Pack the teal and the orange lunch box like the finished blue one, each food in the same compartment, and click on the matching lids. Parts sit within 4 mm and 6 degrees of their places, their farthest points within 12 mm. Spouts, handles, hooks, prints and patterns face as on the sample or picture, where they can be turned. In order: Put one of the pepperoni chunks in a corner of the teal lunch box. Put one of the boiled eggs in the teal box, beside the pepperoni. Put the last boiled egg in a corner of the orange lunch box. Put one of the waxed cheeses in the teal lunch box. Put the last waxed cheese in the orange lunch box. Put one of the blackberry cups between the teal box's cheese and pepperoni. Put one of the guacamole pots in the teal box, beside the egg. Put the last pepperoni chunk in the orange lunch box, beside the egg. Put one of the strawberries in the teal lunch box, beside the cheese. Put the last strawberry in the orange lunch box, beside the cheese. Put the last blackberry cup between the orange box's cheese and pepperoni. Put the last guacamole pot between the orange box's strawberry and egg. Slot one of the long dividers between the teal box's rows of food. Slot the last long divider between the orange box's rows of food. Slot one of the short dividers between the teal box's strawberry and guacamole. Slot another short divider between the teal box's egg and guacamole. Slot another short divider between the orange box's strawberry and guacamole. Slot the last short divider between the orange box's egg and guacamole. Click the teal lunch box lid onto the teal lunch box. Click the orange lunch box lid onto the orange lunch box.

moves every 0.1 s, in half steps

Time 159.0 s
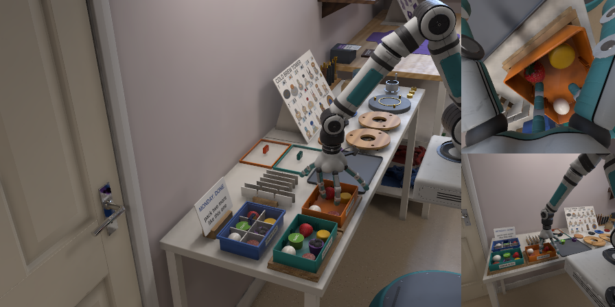C527 R574732621500600500454500411128t500381627i612464629m542558647r488522656l388464629e643594620

hold
R498496501
R498484501
R501468502
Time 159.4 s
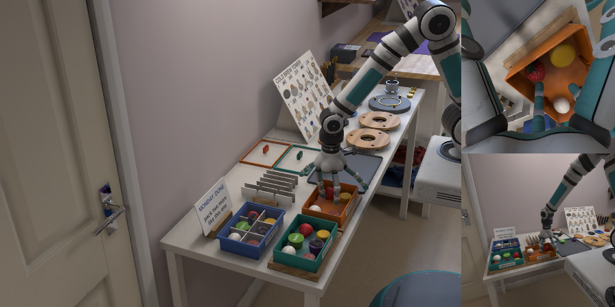C527 R573731621500600500454500411128t500381627i612464629m542558647r488522656l388464629e644594620

R504442502
R503422501
R503432501
R501454502499498498500
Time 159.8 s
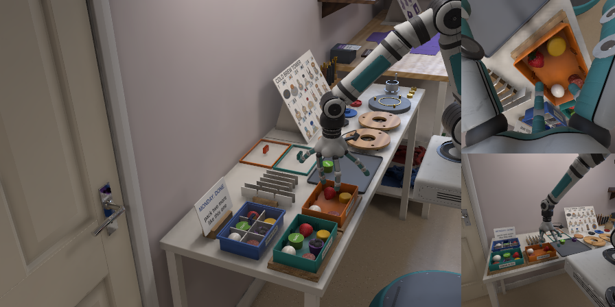C527 R574717621499600500454500411128t500381627i612464629m542558647r488522656l388464629e653590620

R501476502
R501490502
R501496502
hold
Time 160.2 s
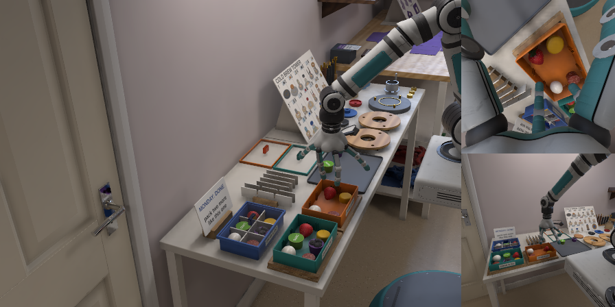C527 R573714621500600499454500411128t500381627i612464629m542558647r488522656l388464629e655590620

R503498501
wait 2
R505500518501498502500
R505500542502496506500
R510502575502490511500
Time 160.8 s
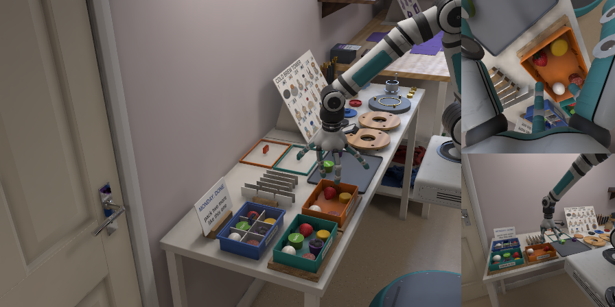C527 R574714626498600500456499410128t500381627i612464629m542558647r488522656l388464629e656589621

R513504603504486514500
R514504619505482516500
R516506625506480517500
R517506627507480519500
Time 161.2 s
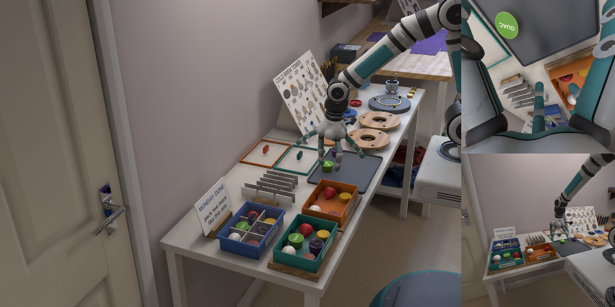C527 R576715650487599502468497405128t500381627i612464629m542558647r488522656l388464629e660589626

R515506628510480520500
R515510623511482517500
R513516610510484515500
R508522573506490510500
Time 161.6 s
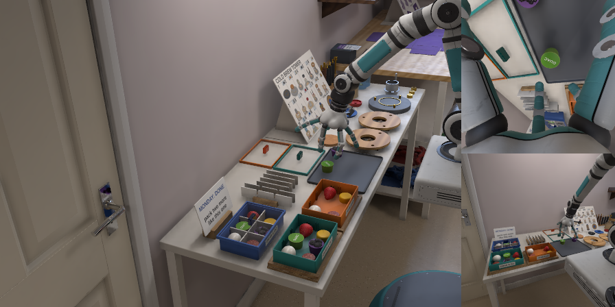C527 R578718677473596504482499402128t500381627i612464629m542558647r488522656l388464629e659590632

R505526535505496504500
R502518511
R503508501
hold
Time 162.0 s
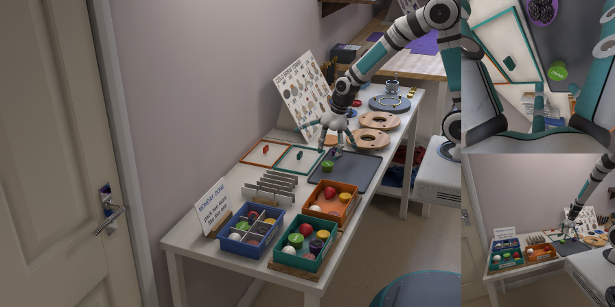C527 R579722681472596506484501401128t500381627i612464629m542558647r488522656l388464629e656591635

hold
hold
R502512499
R502524499
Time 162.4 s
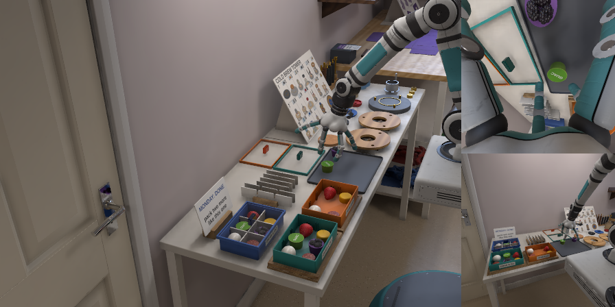C527 R579724681472596506484501401128t500381627i612464629m542558647r488522656l388464629e655591636

R503534501
R503538501
R502532499
R502520499
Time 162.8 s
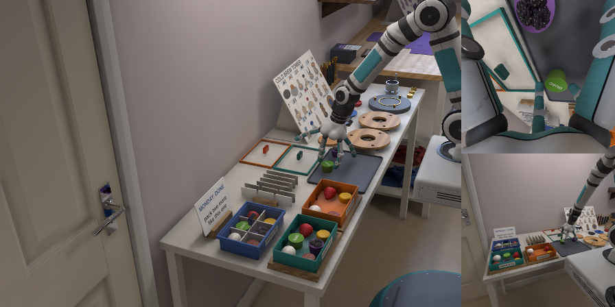C527 R579731681472596506484501401128t500381627i612464629m542558647r488522656l388464629e651593639

R504510500
hold
hold
hold
Rm494492500
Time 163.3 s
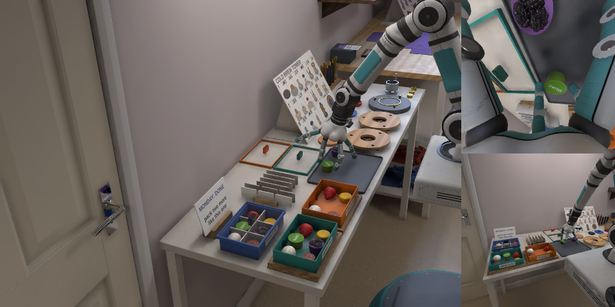C527 R579732681471596506484501401128t500381627i612464629m542558647r488522656l388464629e650594640

hold
Rm495493500
Rm497496500
Rm496495500
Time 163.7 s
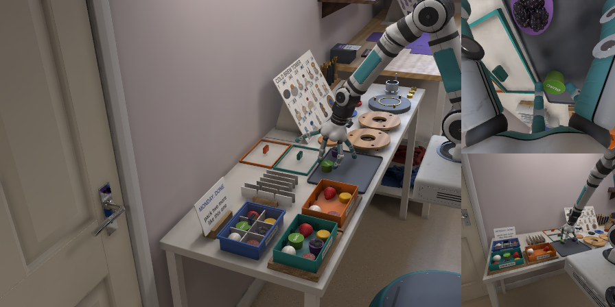C527 R579732681472596506484501401122t500381627i612464629m537551647r487521656l388464629e650594640

Rm495494500
Rm495493499
Rm495494499
hold
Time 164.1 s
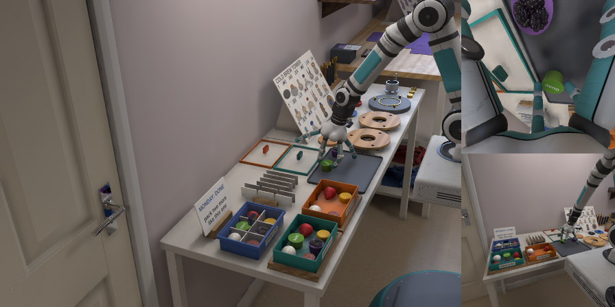C527 R579732681472596506484501401119t500381627i612464629m535547646r485520656l388464629e650594640

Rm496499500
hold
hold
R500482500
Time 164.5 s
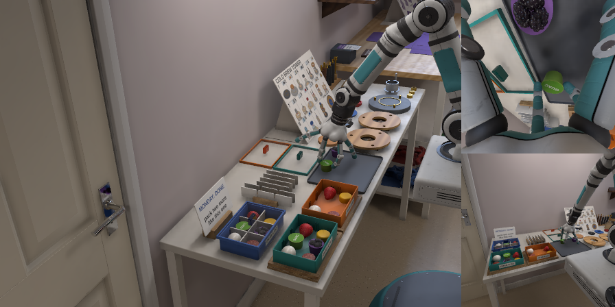C527 R579732681472596506484501401119t500381627i612464629m535548646r485520656l388464629e650594640

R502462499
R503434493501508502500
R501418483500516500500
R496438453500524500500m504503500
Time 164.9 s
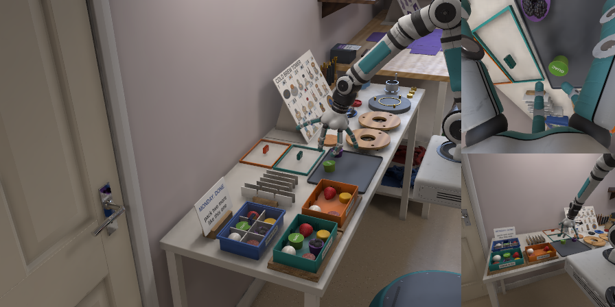C527 R579718678472595509476502403117t500381627i612464629m532546646r487522656l388464629e658590633

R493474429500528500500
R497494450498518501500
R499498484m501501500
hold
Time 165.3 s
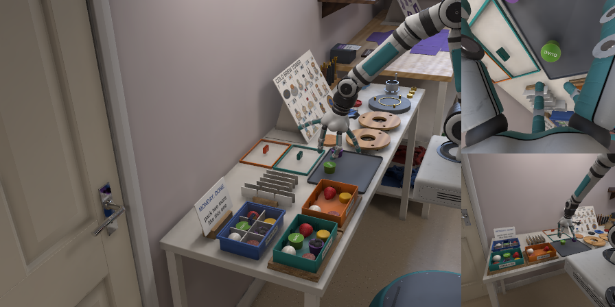C527 R578716669473595512465501406120t500381627i612464629m536549646r487522656l388464629e663588628

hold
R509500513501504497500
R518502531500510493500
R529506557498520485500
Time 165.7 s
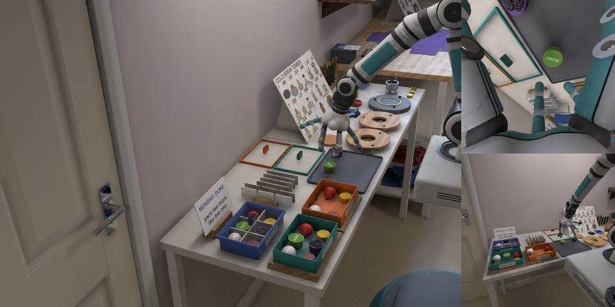C527 R580717674477597513460503408120t500381627i612464629m536549646r488522656l388464629e662589629

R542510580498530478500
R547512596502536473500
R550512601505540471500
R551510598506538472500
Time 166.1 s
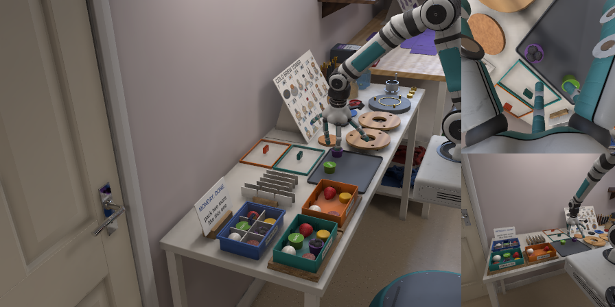C527 R591720695501599516438513423120t500381627i612464629m536549646r488522656l388464629e654592637

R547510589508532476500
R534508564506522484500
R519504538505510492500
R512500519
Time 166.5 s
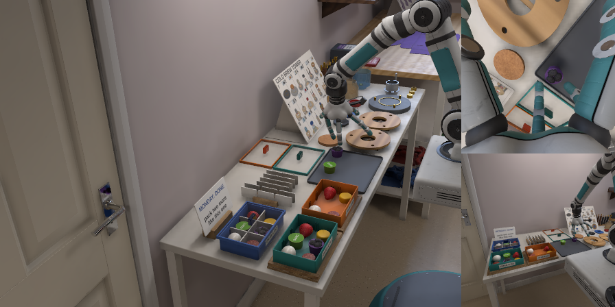C527 R598721707513597519430522432120t500381627i612464629m536549646r488522656l388464629e649595644

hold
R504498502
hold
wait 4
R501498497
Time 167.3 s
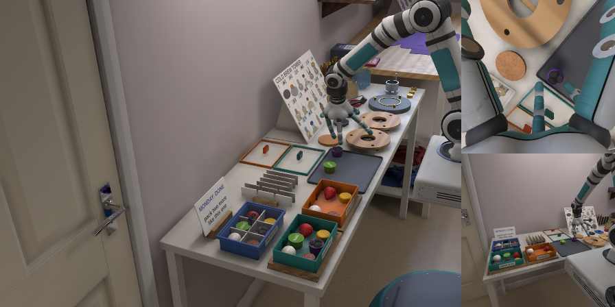C527 R598721708513597519430523432120t500381627i612464629m536549646r488522656l388464629e649595645

hold
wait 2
Rm505507500
hold
hold
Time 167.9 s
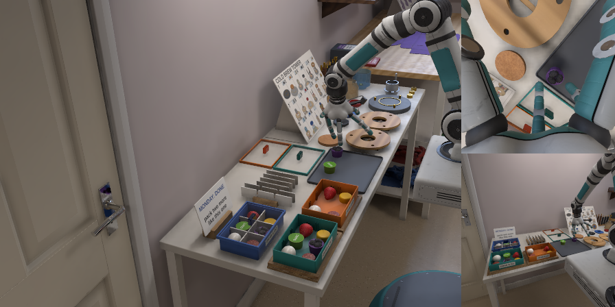C527 R598721708513597519430523432124t500381627i612464629m539554646r488522656l388464629e649595645

hold
hold
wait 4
R502512499
R501526497
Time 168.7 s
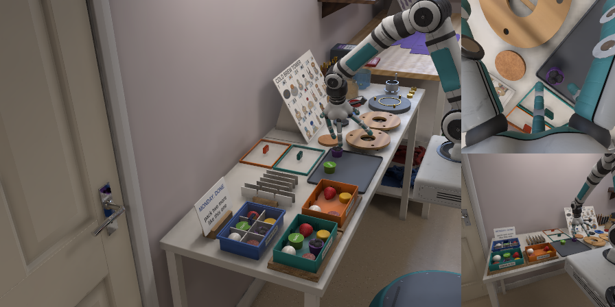C527 R598722708513597519430523432126t500381627i612464629m541556646r488522656l388464629e649596645

R501536497
R502536499
R502532499
R503522501
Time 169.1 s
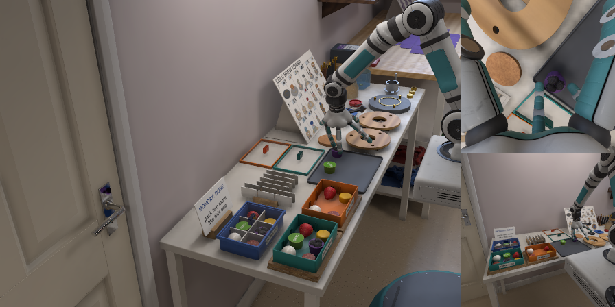C527 R598730707513597519430523432126t500381627i612464629m541556646r488522656l388464629e645598648

R503510501
hold
R502498499
hold
Rm495494500
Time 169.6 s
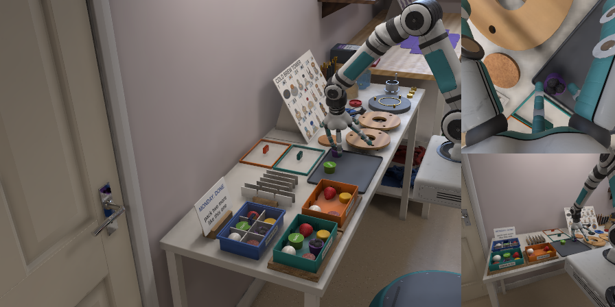C527 R598732707513597519430523432126t500381627i612464629m541556646r488522656l388464629e644599649

hold
hold
Rm498497501
Rm497496501
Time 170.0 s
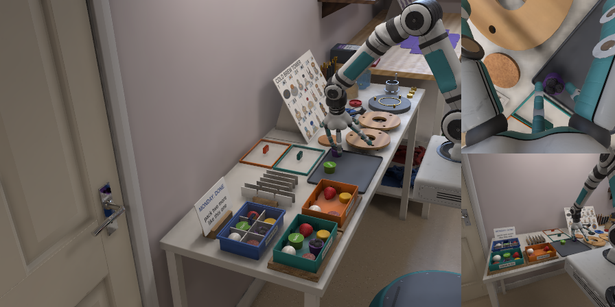C527 R598732707513597519430523432122t500381627i612464629m537551647r487521656l388464629e644599649

Rm496495501
Rm496494500
Rm496495500
Rm496497499
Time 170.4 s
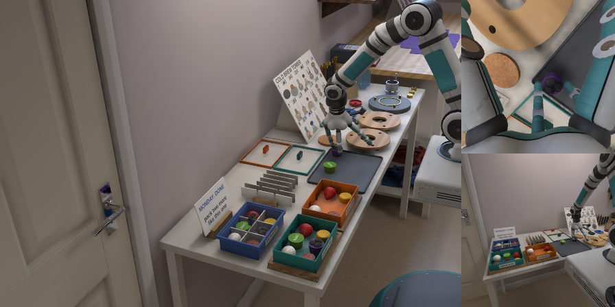C527 R598732707513597519430523432119t500381627i612464629m536547647r486521656l388464629e644599649

Rm497499499
hold
hold
R502484499
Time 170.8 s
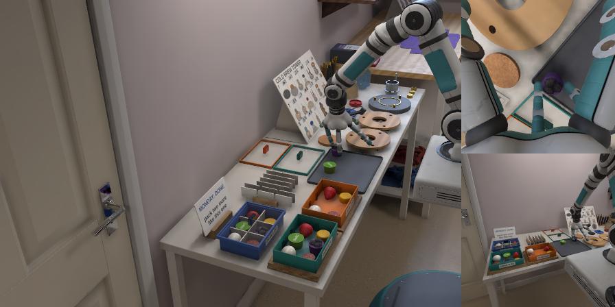C527 R598731707513597519430523432119t500381627i612464629m535548646r485520656l388464629e644599649

R502464499498502501500
R501434494498506501500
R500416481500512500500
R496436441500518500500
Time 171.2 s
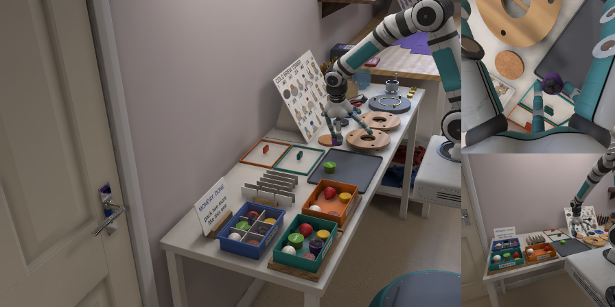C527 R597717704514597518425522437119t500381627i612464629m535548646r485520656l388464629e650594643

R491470404500524500500
R489490386500530500500
R490498383499532498500
R491500382497532499500
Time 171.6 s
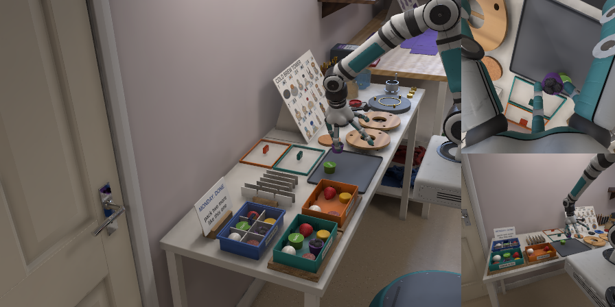C527 R595715679518597515413523455119t500381627i612464629m535548646r485520656l388464629e654591633

R490500383498534501500
R490500383498536501500
R490500381497536499500
R489500382497534499500
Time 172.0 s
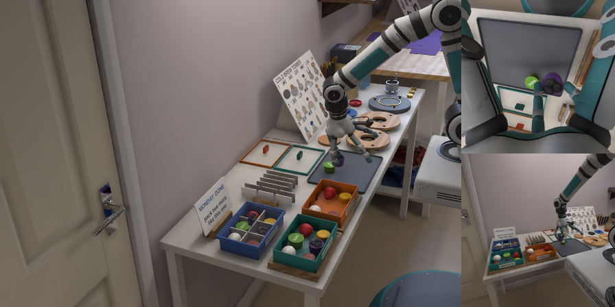C527 R592715652521597510405523480119t500381627i612464629m535548646r485520656l388464629e656590627

R490500383497534499500
R491500382498534501500
R491500382498534501500
R490500383497532499500
